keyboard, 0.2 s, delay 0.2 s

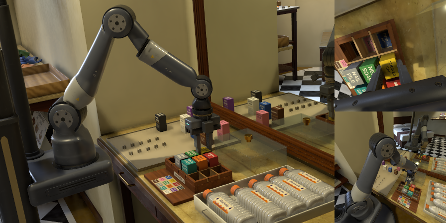R 62 618 1438, -5 100 -2, 91 5 42, 32. Base. Camera 700, -3 31 95, 99 10 0

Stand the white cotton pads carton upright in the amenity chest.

> z15
